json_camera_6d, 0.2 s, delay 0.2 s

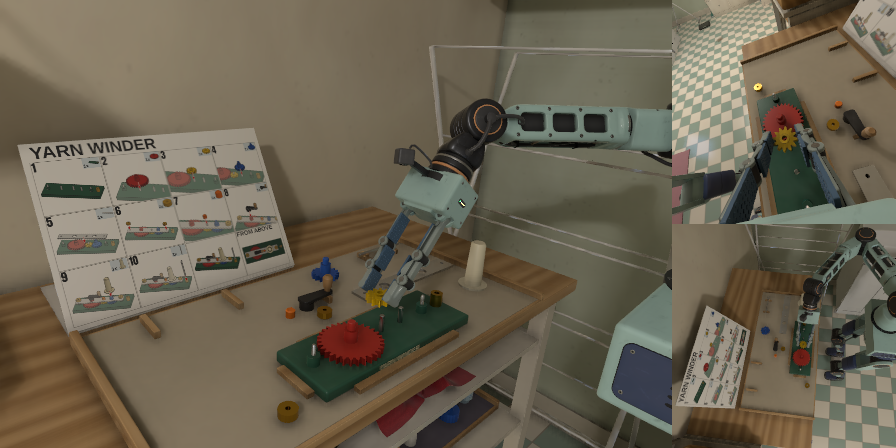R 69 87 677, -52 84 -13, -61 -27 75, 39. Base. Camera 416, 4 -94 -34
{"arm": {"position": [0.069, 0.087, 0.677], "rotation": [-0.597, -0.466, -0.653, -0.609, -0.266, 0.747], "gripper": 0.039}, "base": [0.000, 0.000, 0.000]}

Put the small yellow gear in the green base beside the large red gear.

{"arm": {"position": [0.077, 0.103, 0.687], "rotation": [-0.540, -0.466, -0.701, -0.663, -0.279, 0.695], "gripper": 0.031}, "base": [0.000, 0.000, 0.000]}
